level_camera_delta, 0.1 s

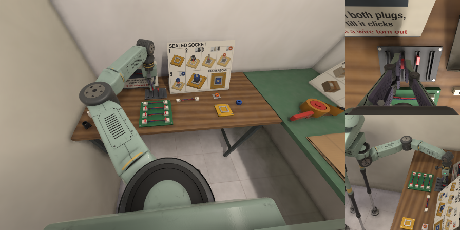R -135 498 620, 0 100 0, 100 0 10, 6. Base. Camera 1326, 0 79 61, 100 0 0

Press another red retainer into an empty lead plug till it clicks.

R491478467500500500494 B500500500
